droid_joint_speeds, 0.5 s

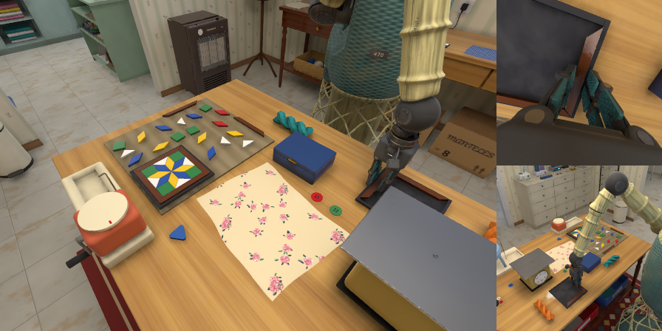R joints 136 -15 26 112 -19 -24 71, 600 92 32, 0 0 -100, -40 -92 0, 23. Torso joints 604. Base. Camera 1185 -66 577, -64 -29 -71, -40 92 -1

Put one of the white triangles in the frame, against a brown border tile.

[0.08, 0.08, 0.03, 0.05, -0.03, -0.06, -0.08, 0.68, 0.000, 0.000, 0.000, 0.000]
